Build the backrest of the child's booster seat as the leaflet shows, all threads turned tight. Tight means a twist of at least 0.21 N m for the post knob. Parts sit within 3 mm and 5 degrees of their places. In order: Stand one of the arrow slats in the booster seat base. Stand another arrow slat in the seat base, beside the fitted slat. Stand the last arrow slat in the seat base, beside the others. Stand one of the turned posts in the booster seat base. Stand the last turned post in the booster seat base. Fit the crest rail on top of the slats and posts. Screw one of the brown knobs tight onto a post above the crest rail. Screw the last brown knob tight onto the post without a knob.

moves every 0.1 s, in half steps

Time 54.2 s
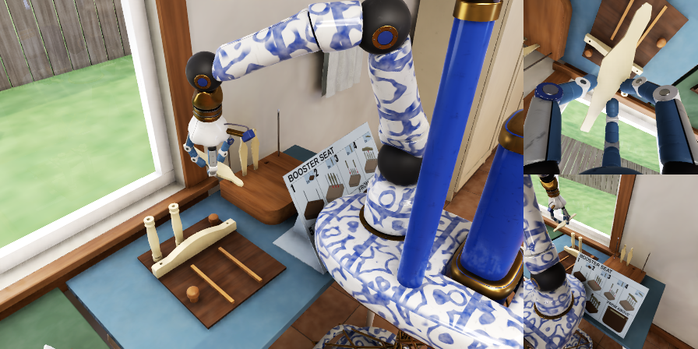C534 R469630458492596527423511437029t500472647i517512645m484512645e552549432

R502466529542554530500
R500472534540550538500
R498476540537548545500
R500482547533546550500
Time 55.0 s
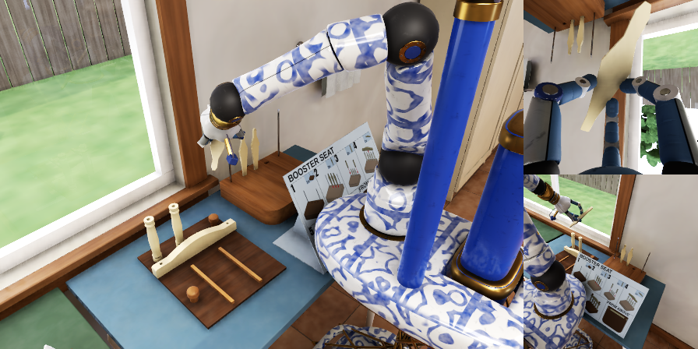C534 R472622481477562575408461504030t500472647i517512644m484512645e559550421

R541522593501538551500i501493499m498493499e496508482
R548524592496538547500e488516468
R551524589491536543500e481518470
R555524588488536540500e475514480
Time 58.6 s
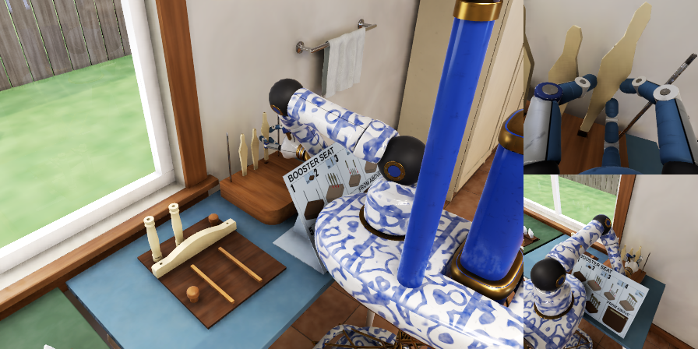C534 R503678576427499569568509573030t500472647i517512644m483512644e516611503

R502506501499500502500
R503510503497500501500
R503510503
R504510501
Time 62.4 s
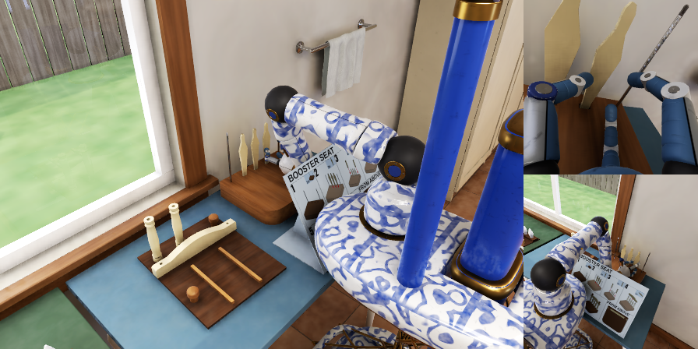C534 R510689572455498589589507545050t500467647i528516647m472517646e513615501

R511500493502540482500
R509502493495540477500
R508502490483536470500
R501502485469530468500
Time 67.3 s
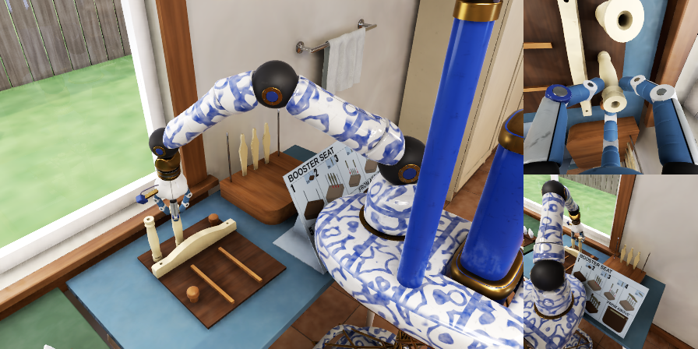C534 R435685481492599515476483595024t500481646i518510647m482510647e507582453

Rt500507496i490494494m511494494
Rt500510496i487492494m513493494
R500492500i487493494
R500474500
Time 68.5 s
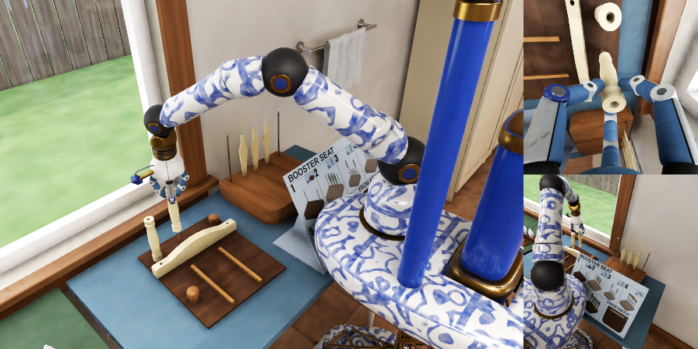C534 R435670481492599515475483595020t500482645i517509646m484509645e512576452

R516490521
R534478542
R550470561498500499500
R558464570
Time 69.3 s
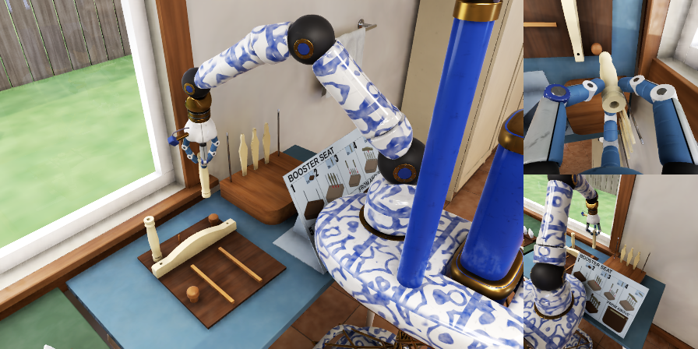C534 R457657508493599514476484596020t500482645i517509646m484509645e526563463

R562462575
R562462575498500499500
R561462577
R561462579
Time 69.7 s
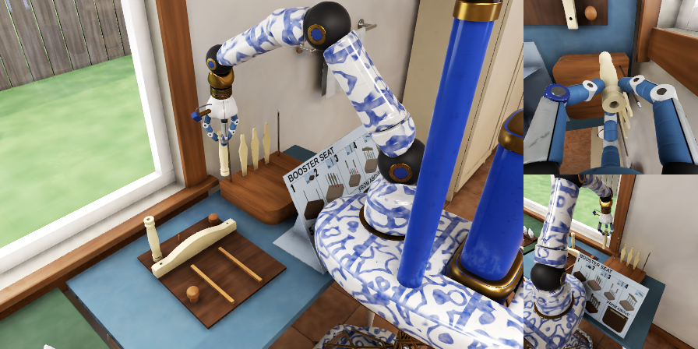C534 R471648525493599513476485596020t500482645i517509646m484509645e534558469

R561462577
R562462575
R562462575499500497500
R560460575
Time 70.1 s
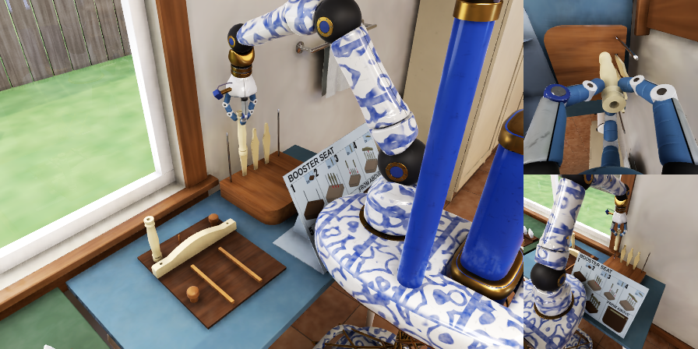C534 R485640542494599513475486596020t500482645i517509646m484509645e540557475

R560460577
R562460575
R562460575
R561462577498500499500
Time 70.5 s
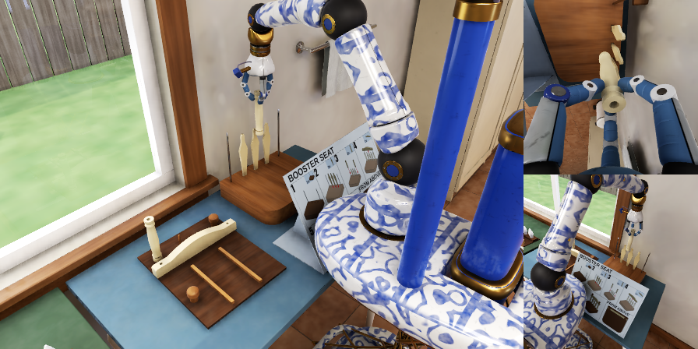C534 R499631558494599513475486596020t500482645i517509646m484509645e545557482

R561464579
R559466579
R555472577
R550478573
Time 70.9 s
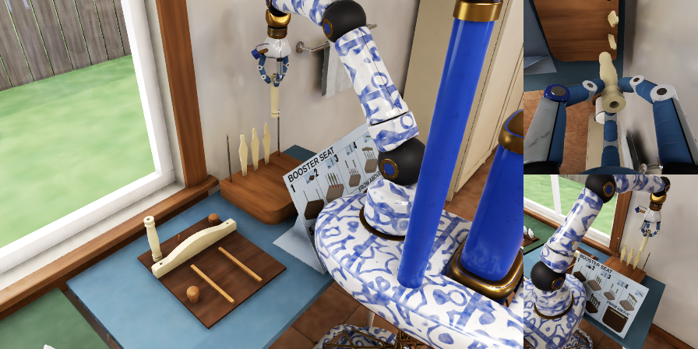C534 R511624576494599512475487596020t500482645i517509646m484509645e547562493

R538486560
R524492540
R512496519
hold
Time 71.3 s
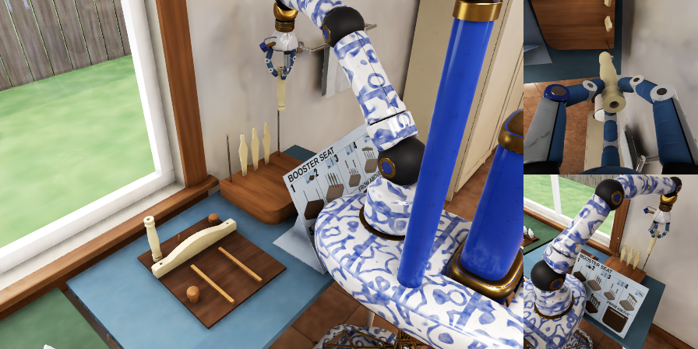C534 R516622583494599512475487596020t500482645i517509646m484509645e548567500

hold
R498498499
Ri487495494m511495495
R500500500
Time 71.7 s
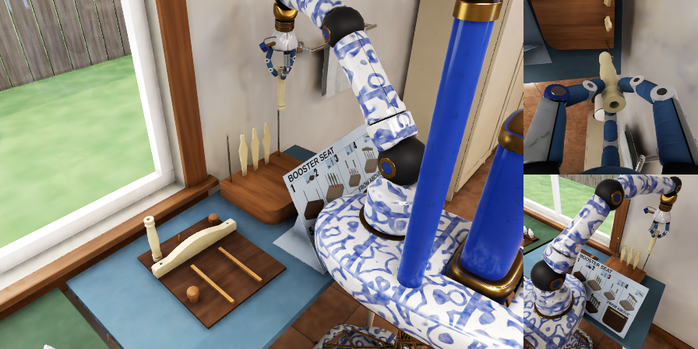C534 R516622583494599512475487596020t500483645i517510646m484509646e548567500

R499500502
R491498514
R482498526
R486508522501500498500
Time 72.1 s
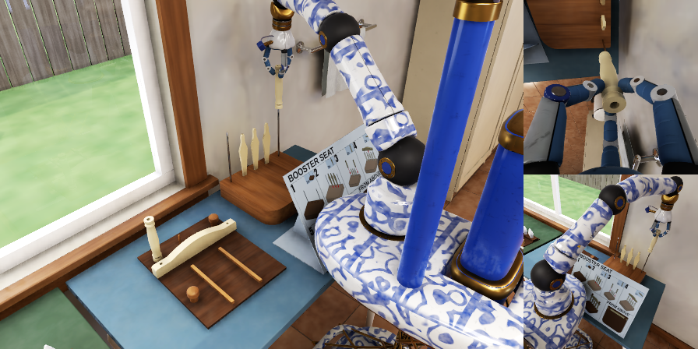C534 R514622587495599512475487596020t500483645i516510646m484509646e547572504

R493516512
R497516503500500500500
R500520500
R501530498
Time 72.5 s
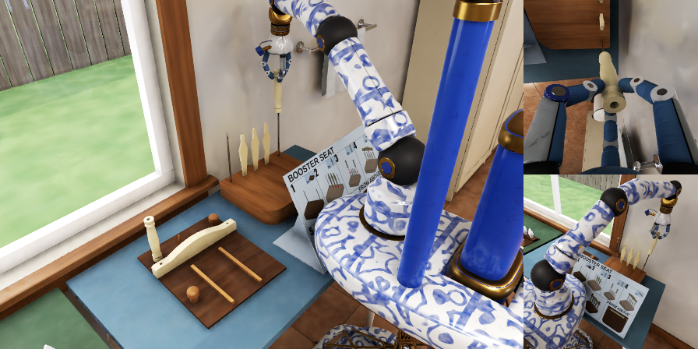C534 R513627588495599512475487596020t500483645i516510646m484509646e546574505

R501538498
R500552500
R500566500
R501572498
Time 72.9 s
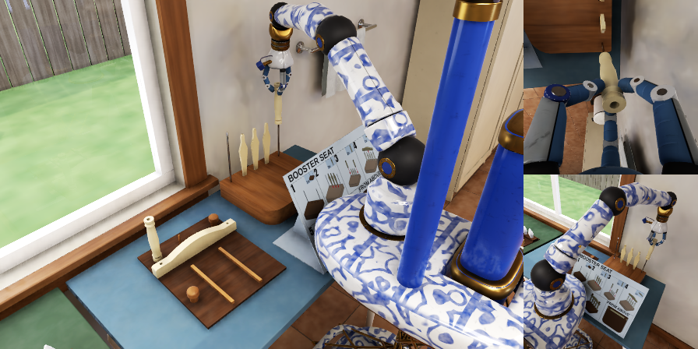C534 R513640588495599512475487596020t500483645i516510646m484509646e545573505

R503574499
R502574501i488493494m512495494
R500572500
R501572498
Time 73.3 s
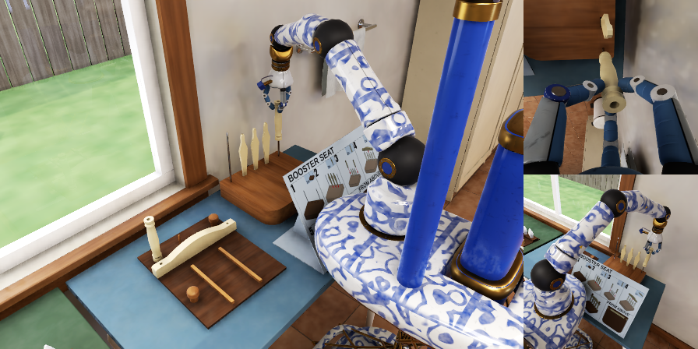C534 R513656588495599512475487596020t500483645i517510646m484509645e544576506

R501572498
R500566500
R500558500
R501542498
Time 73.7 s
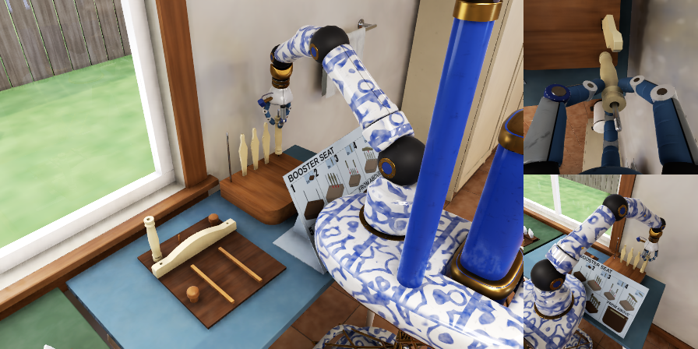C534 R513670588495599512475487596020t500483645i517510646m484509645e542580508

R503526499
R501512498
hold
R500500500
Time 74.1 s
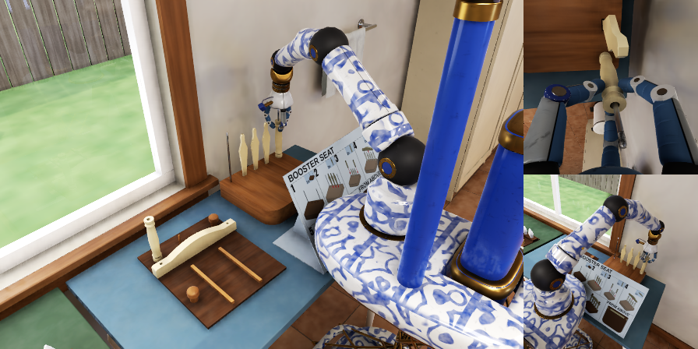C534 R513673588495599512475487596020t500483645i517510646m484510645e542581509

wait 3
Rt500506497i490495495m509496496
Rt500502499i497498499m503499499
Rt500499500i501500500m499500500
Rt500499500i501501500m499501500
Rt500498500i501501500m499501500
Rt500498500i502501500m498501500
Rt500493500i505503500m495503500
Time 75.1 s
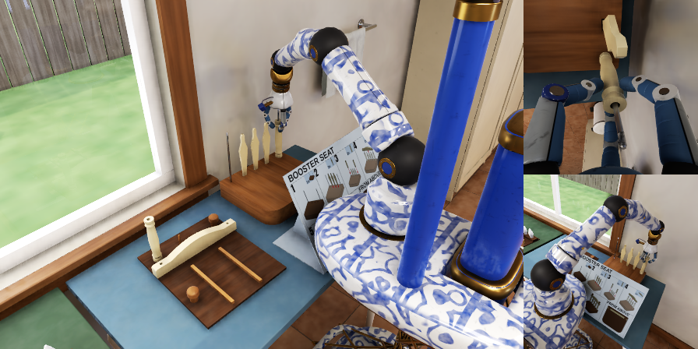C534 R513673588495599512475487596025t500481646i519511646m482511646e542581509

Rt500490500i507504500m492504500
Rt500491501
Rm495502501
R500494500i502501501m498501501
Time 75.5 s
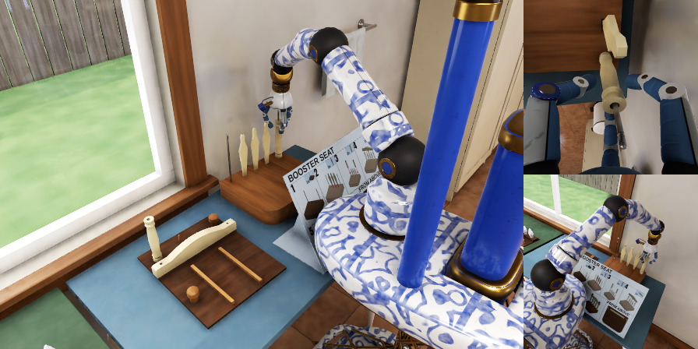C534 R513673588495599512475487596042t500471646i525515646m475514646e542581509

R500472500
R500444500t500499500
R500416500
R497402497
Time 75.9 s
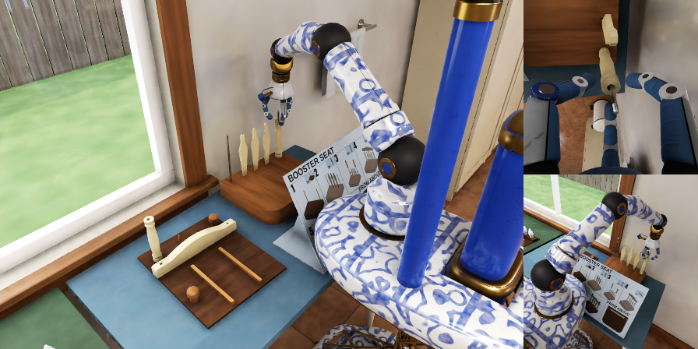C534 R513661588495599512475487596044t500470646i526515647m474515647e543577507

R485410476498490499500
R471426451499478497500
R458456428499474497500
R450484414498476499500e487458442
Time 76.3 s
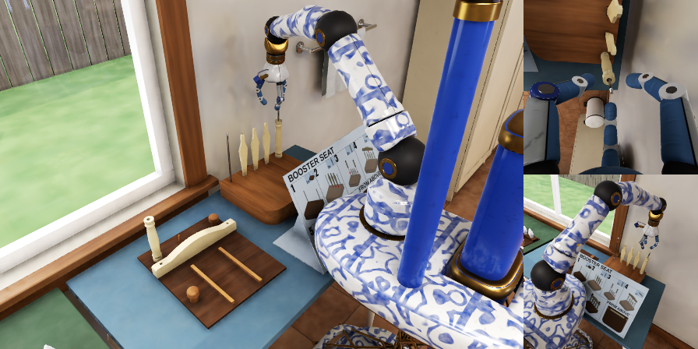C534 R507645578494599511463487592044t500469646i526515647m474515647e544568498

R445502410499480497500e484466443
R443510409499480497500
R443514409498480499500
R441516409498482499500
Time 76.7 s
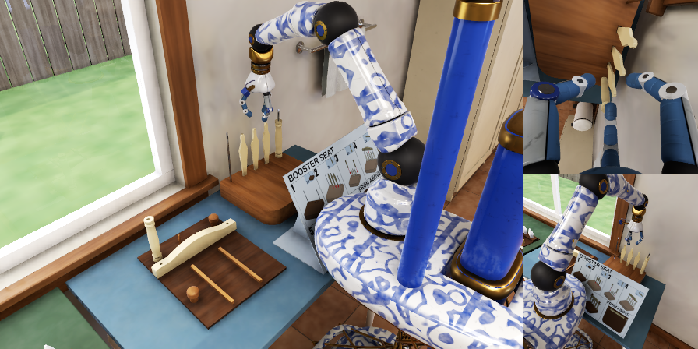C534 R495647558494599510448488585044t500469646i526515647m474515647e542561487

R439518410499482497500
R437518414501482498500
R439520416500482500500
R437520416498480499500
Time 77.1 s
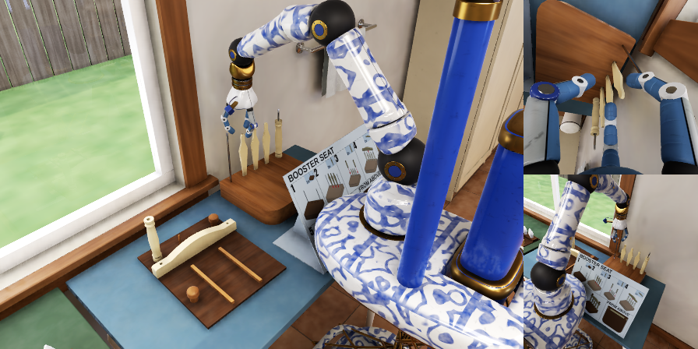C534 R481652538493599510437488577044t500469646i526515647m474515647e538559479

R434518417498480499500
R432518418500480500500
R431520420501480498500
R431520420499480497500
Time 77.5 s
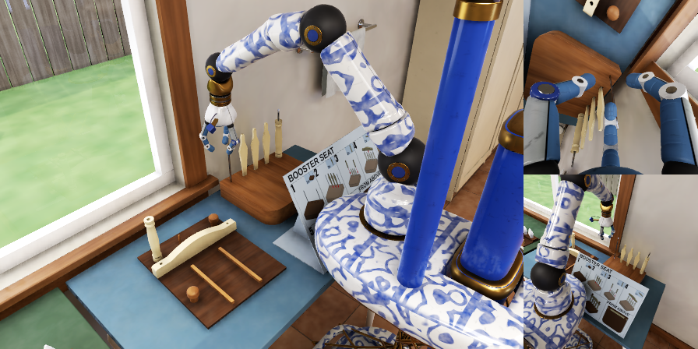C534 R466656520493599509426489566044t500469646i526515647m474515647e532561473

R429520419498480499500
R430520422500480500500
R430522422500480500500
R428524423500480500500
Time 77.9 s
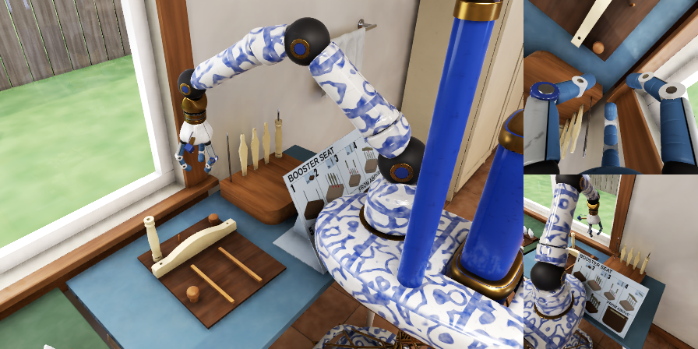C534 R450660502493600507416490554044t500469646i526515647m474515647e523567469

R428524423500480500500
R430524422502480501500
R431524420502480501500
R431524420500480500500
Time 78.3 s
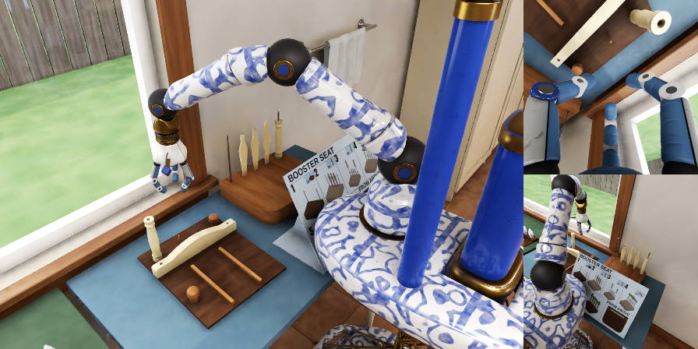C534 R435666485493599507409491541044t500469646i526515647m474515647e513576463

R432524424500482500500
R438522431500484500500
R452518444499486502500
R467510463501490503500
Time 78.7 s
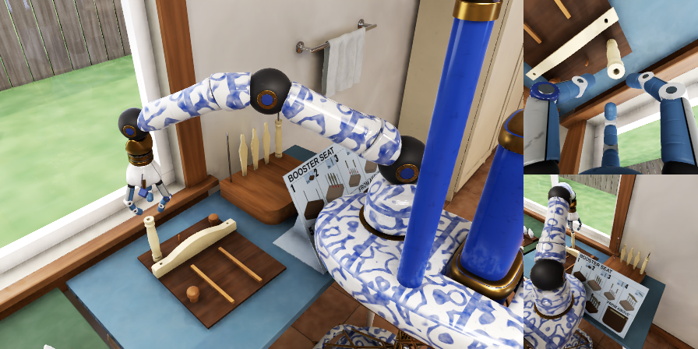C534 R421671470493600506405492529044t500469646i526515647m474515647e504589457

R483504481
hold
hold
hold
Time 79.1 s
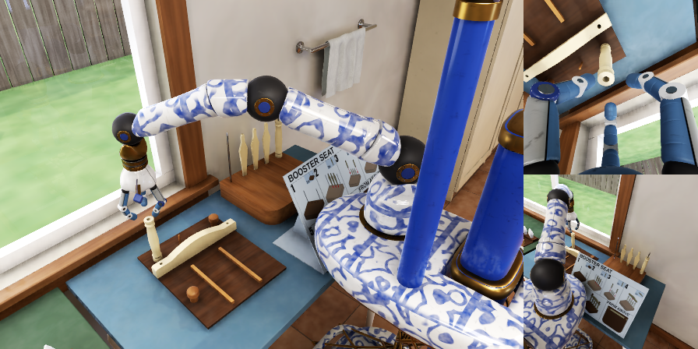C534 R419671468492599507404491527044t500469646i526515647m474515647e502591456

R508518503
R512538507
R511546506
R506548502
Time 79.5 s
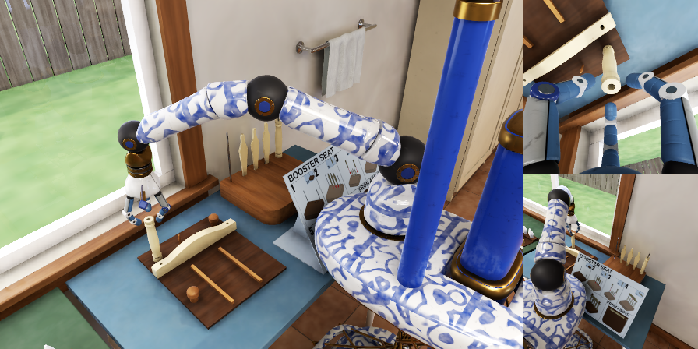C534 R421678469492599507404491527044t500469646i526515647m474515647e502591456

R502542501
R500532500
R500518500
R500504500
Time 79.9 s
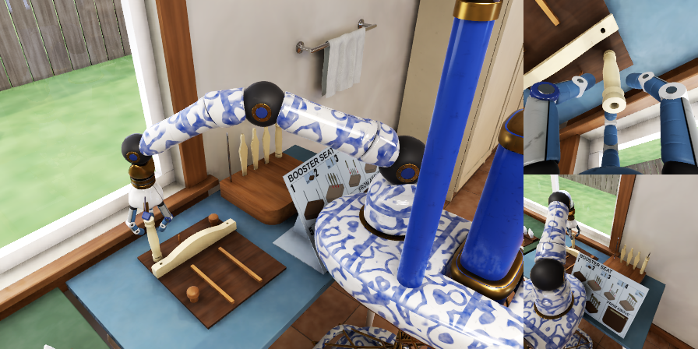C534 R421685469492599507404491527044t500469646i526515647m474515647e501595456

hold
hold
Rt500502500i497498500m503499500
Rt500508500i492495500m508496500
Rt500512500i489494500m511494500
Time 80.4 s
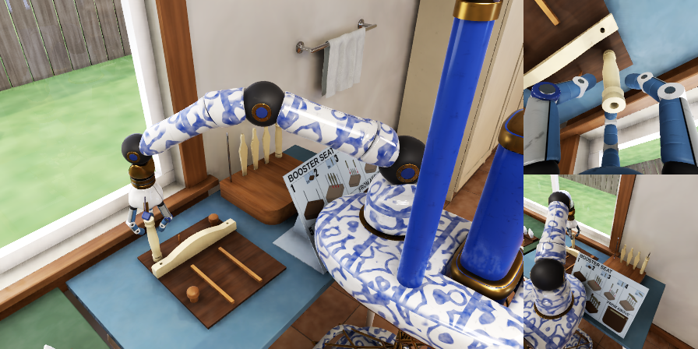C534 R421685469492599507404491527039t500472646i524514647m476514647e501594457

Rt500512500i489493500m511494500
Ri495497499m505497499
Rt500502500i499499499m501499499
Rt500503498i493496496m507496496
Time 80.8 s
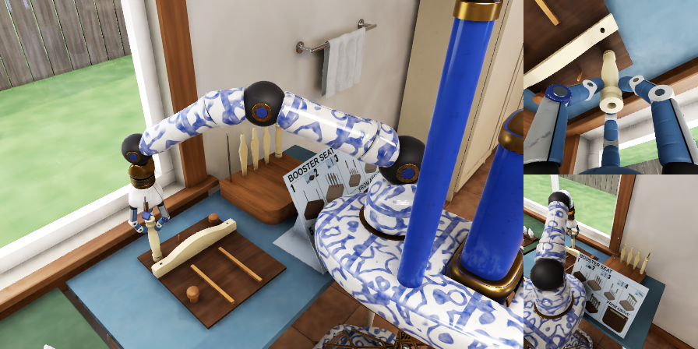C534 R421685469492599507404491527023t500481647i517510647m483510647e501594456

Rt500507496i488493494m512493494
R500496500t500511495i484491492m516491492
R500480500
R500460500i486493493
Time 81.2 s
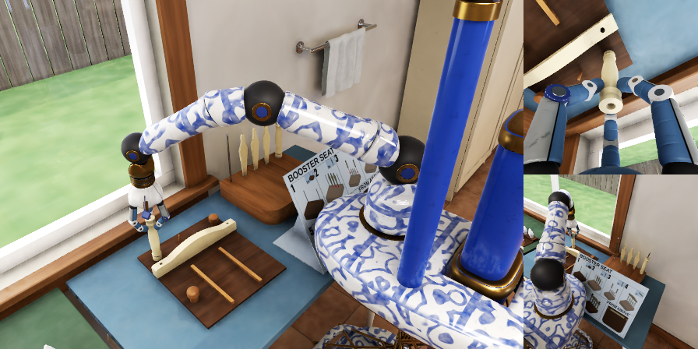C534 R421683469492599507404491527020t500482646i516508646m484509646e501594456

R500448500
R500444500
R500454500
R500466500
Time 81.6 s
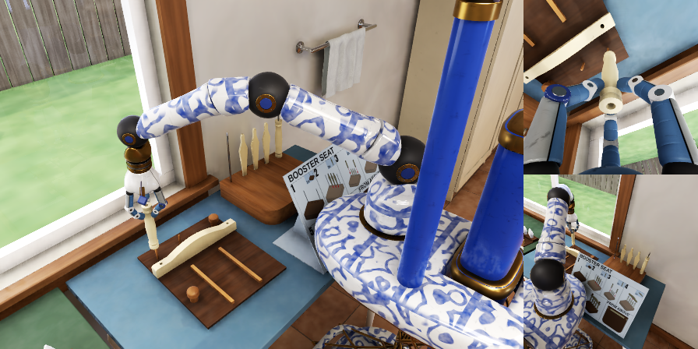C534 R421672468492599507404490527020t500482646i516509646m484509646e504589456

R500482500
R500494500
hold
hold
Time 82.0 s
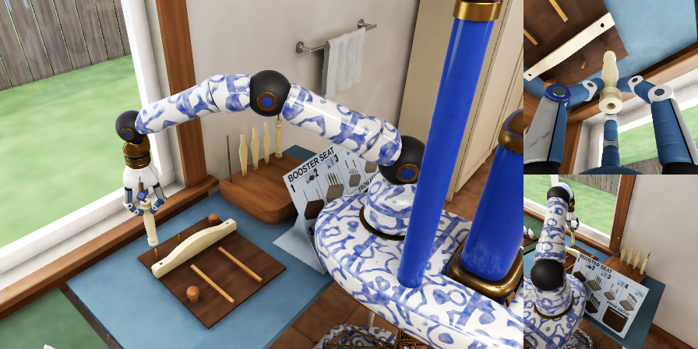C534 R421670468492599507404491527020t500482646i516509646m484509646e504588456

R512486519
R523472542
R535458562498500499500
R541452570499500497500
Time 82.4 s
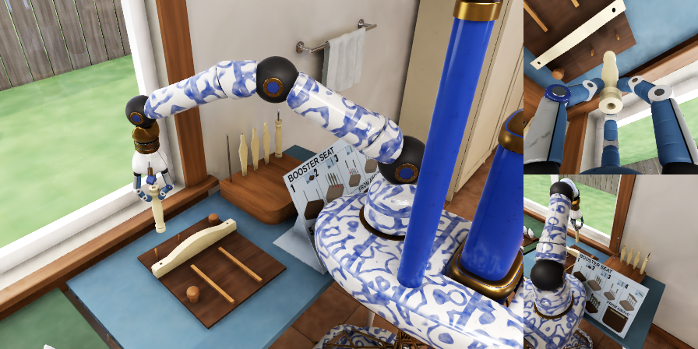C534 R426663478492600506404491527020t500482646i516509646m484509646e508583460

R543448575
R542448577t500510495i485494493
R542448577
R542448577499500497500
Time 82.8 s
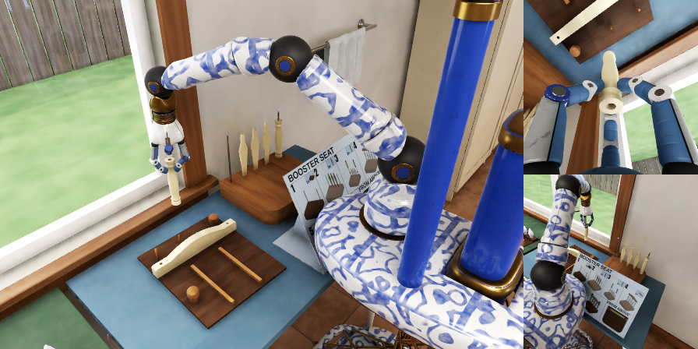C534 R436652495493600506404491527020t500482646i515509646m484509647e515574467

R544448578
R544450578501500498500
R543448575
R542448577501500498500
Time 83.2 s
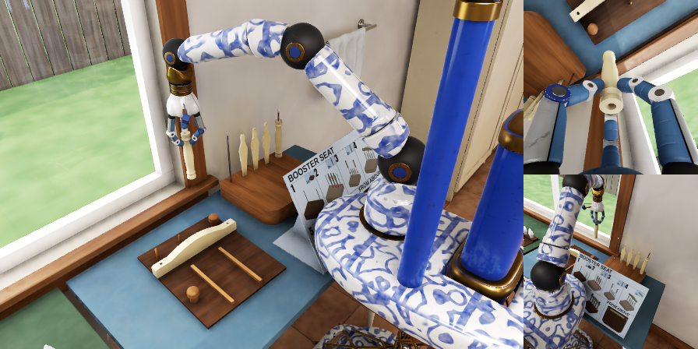C534 R446641512494600506404492527020t500482646i515509646m484509647e522570474

R542448577
R542448577
R542448577501500498500
R542450577
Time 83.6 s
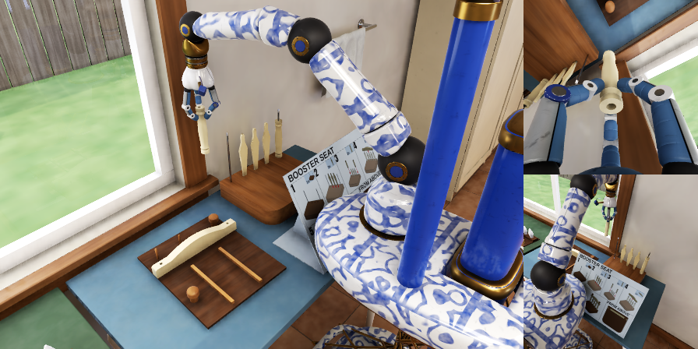C534 R456629529495600506404493527020t500482646i515509646m484509647e527569481

R541454574
R540458567501500498500
R532468552
R521480535
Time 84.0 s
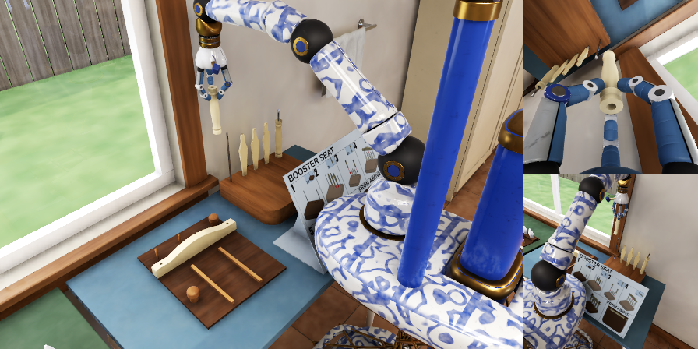C534 R464621543495600507404494527020t500482646i515509646m484509647e529571488

R509492516
R502498505
hold
hold
R518500504
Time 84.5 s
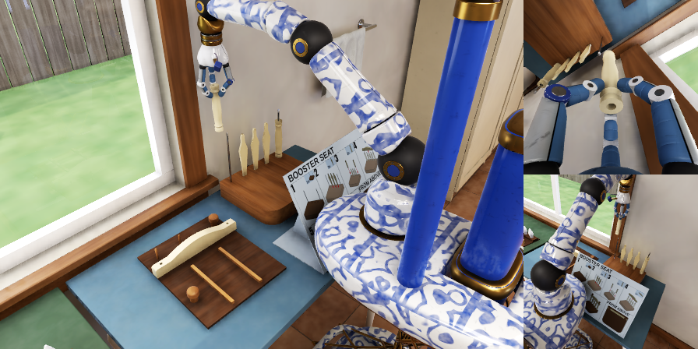C534 R464621544496600507404494527020t500482646i515509646m484509647e529572489

R533504510499500502500
R531510509
R521514506501500503500
R509518503502500501500
